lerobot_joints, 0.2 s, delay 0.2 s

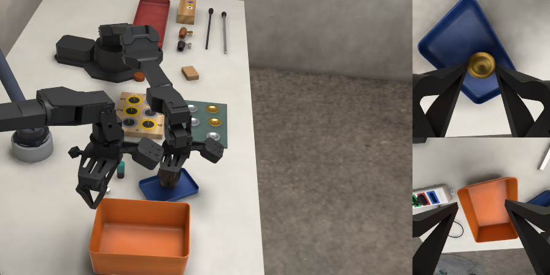R joints 45 -7 107 -2 83 43, 282 -257 177, -2 -6 -100, -4 100 -6, 66. L joints 57 62 25 1 94 60, 374 -28 26, -3 1 -100, -4 100 1, 39. Camera 553 -926 913, -9 77 -63, 98 19 10
{"right_j1.pos": 45.0, "right_j2.pos": -6.8, "right_j3.pos": 106.9, "right_j4.pos": -1.9, "right_j5.pos": 83.1, "right_j6.pos": 43.1, "right_grip.pos": 100, "left_j1.pos": 57.4, "left_j2.pos": 62.4, "left_j3.pos": 24.6, "left_j4.pos": 1.1, "left_j5.pos": 94.2, "left_j6.pos": 59.8, "left_grip.pos": 59}

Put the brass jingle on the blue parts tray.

{"right_j1.pos": 45.0, "right_j2.pos": -6.8, "right_j3.pos": 106.9, "right_j4.pos": -1.9, "right_j5.pos": 83.0, "right_j6.pos": 43.1, "right_grip.pos": 100, "left_j1.pos": 57.7, "left_j2.pos": 61.9, "left_j3.pos": 27.5, "left_j4.pos": 1.1, "left_j5.pos": 90.7, "left_j6.pos": 60.1, "left_grip.pos": 53}
